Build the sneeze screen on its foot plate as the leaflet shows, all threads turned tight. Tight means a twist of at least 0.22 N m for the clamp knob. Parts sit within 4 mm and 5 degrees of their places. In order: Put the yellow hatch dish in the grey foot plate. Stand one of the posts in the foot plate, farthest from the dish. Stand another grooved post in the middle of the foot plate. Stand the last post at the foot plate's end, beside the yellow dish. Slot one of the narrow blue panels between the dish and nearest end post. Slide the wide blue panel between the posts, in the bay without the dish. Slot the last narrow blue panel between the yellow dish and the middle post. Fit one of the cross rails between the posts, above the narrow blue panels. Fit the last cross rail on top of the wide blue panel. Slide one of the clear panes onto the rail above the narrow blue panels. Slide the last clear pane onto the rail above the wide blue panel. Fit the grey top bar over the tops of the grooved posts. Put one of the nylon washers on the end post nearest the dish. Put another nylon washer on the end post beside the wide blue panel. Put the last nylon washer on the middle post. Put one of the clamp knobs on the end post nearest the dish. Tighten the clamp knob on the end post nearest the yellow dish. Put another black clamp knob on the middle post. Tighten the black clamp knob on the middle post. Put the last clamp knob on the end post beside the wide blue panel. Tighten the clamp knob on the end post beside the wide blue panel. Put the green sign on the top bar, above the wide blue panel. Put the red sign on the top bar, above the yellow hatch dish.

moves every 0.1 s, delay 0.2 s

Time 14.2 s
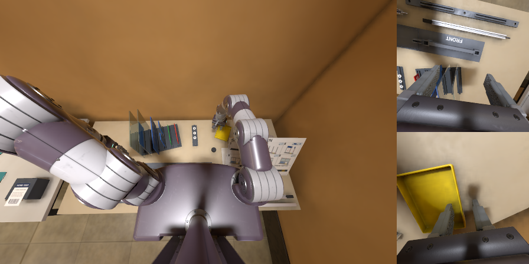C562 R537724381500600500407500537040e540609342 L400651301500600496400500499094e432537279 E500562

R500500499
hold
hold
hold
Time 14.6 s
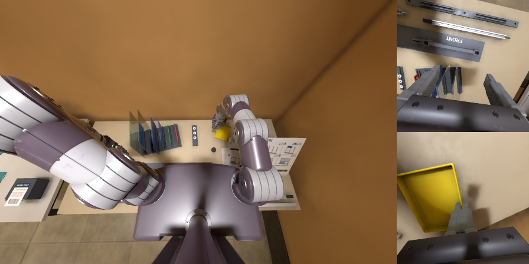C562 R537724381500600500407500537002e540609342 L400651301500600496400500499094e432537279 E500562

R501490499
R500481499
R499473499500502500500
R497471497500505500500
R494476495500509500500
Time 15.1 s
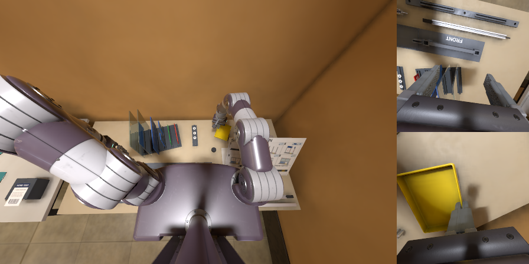C562 R537720381500600500407500537002e540605342 L400651301500600496400500499094e432537279 E500562

R490483493499513500500
R488487492499516500500
R487490491499518500500
R487491489500518500500
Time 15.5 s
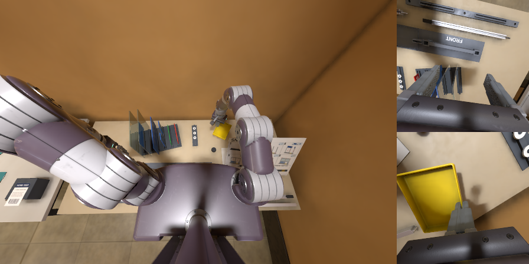C562 R534710380500600500413500549002e538595341 L400651301500600496400500499094e432537279 E500562

R488492488500518500500
R489492488499518500500
R489491487499519500500
R489492487499519500500
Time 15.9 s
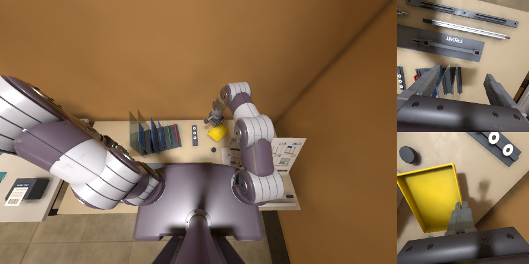C562 R528706375500600500430500571002e534590339 L400651301500600496400500499094e432537279 E500562

R488492488499518500500
R489492488500518500500
R490492486500518500500
R491492485499518500500
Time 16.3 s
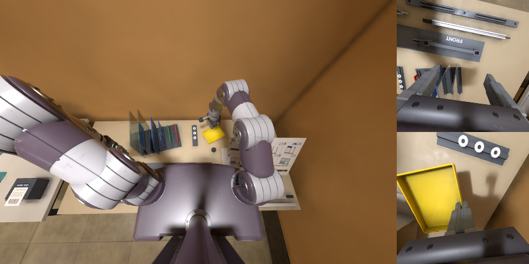C562 R523703370500600499453501588002e530585337 L400651301500600496400500499094e432537279 E500562

R493493485499517500500
R496495486499514500500
R498495489499511500500
R499497493499506500500
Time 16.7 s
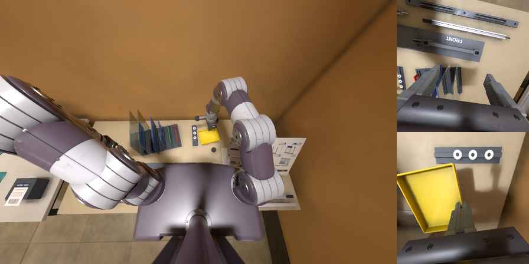C562 R519700365500600499476501597002e527581334 L400651302500600496400500499094e432537279 E500562

R500498497500502501500
hold
R501499499500500500500
hold
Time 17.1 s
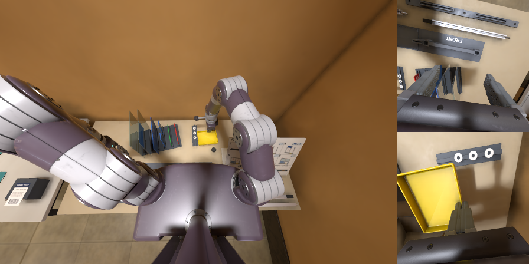C562 R518699361499600498490502599002e527579333 L400651302500600496400500499094e432537280 E500562

hold
hold
B495504500
B486511500
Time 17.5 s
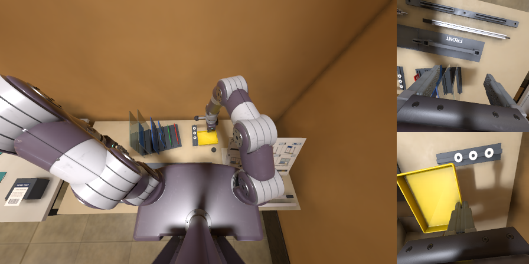C562 R518699361499600498490502599002e527579333 L400651302500600496400500499094e432537279 E500562

B476519500
R498497496 L497500495 B468525501
B460531501
B455535501
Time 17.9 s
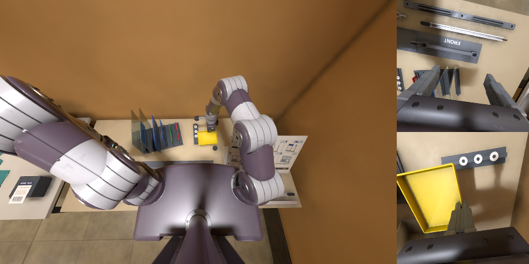C562 R517699360499600497490502599002e525579331 L399651300500600496400500499094e431537277 E500562

B452538501
B451539501
B452538501
B454536501
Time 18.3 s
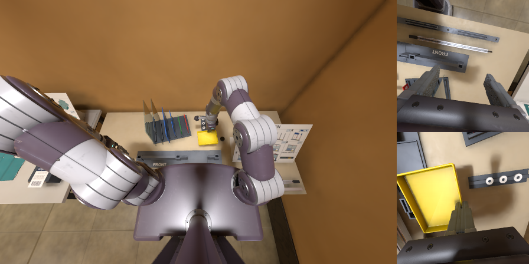C562 R518699361499600498490502599002e526579333 L400651301500600496400500499094e432537279 E500562

B459532501
B465527501
B473522500
B483514500
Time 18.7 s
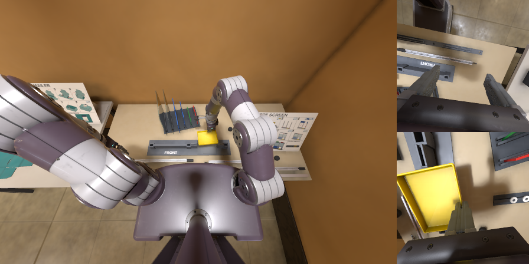C562 R518699362500600498490502599002e528579334 L400651302500600496400500499094e433537281 E500562

B492506500
hold
hold
hold
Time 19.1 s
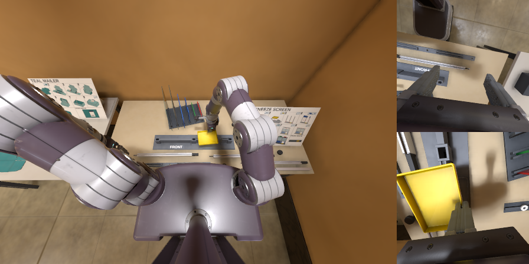C561 R519699362500600498490502599002e528579334 L401651302500600497400500499094e434537281 E500562

hold
hold
hold
hold
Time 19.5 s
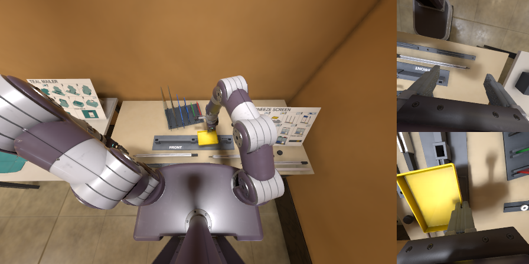C562 R518699361499600498490502599002e526579332 L400651302500600496400500499094e432537279 E500562

hold
R510503494500503500500
R519506489501506500500
R522507487502507500500
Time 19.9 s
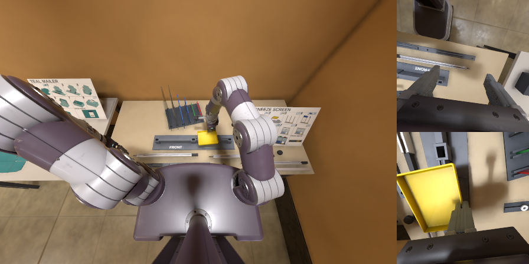C562 R518699361499600498490502599002e527579333 L400651302500600496400500499094e432537280 E500562

R520507487501506499500
R512504492501504499500
R504501497
R501499499500500500500
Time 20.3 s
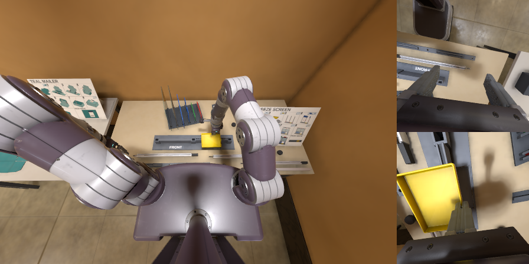C562 R526702357500600500499500600002e531580333 L400651302500600496400500499094e432537280 E500562

hold
hold
R501504502
R501510504
